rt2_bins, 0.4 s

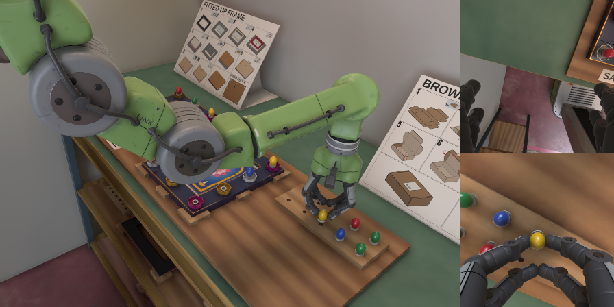R 537 -355 61, 0 0 -100, -43 90 0, 13, tips 19 -14 146, 18 15 146, -18 7 143, -18 -6 143. L 336 458 168, 0 0 -100, 17 -99 0, 126, tips 18 74 147, 18 -74 147, -18 -74 147, -18 74 147. Base. Camera -29 -627 584, 59 59 -56, 73 -68 5

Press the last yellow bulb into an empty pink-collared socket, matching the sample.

0 119 171 161 128 128 128 255 128 128 128 128 128 128 128 128 128 128 128 128 128 128 128 128 128 128 0 128 128 128 128 128 128 128 128 128 128 128 128 128 128 128
